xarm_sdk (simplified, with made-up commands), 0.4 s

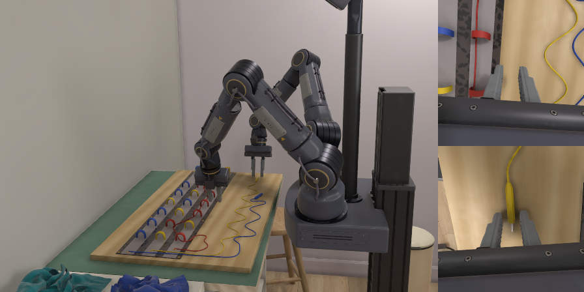R 325 -394 842, 1 26 -96, 100 -2 0, 25. L 422 7 878, 0 -38 -93, -100 2 -1, 22. Base. Camera 64 1595 1478, 20 -95 -25, -98 -20 -3
right.set_servo_cartesian([324.8, -394.3, 841.7, 179.9, -15.3, 88.9])
right.set_gripper_position(191)
left.set_servo_cartesian([422.3, 6.8, 877.6, -179.7, -22.1, -91.2])
left.set_gripper_position(168)
base.move(0.0, 0.0, 0.0)

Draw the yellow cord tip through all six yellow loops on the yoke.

right.set_servo_cartesian([324.6, -394.1, 833.8, 179.8, -15.2, 88.9])
right.set_gripper_position(0)
left.set_servo_cartesian([422.3, 6.9, 877.5, -179.7, -22.1, -91.2])
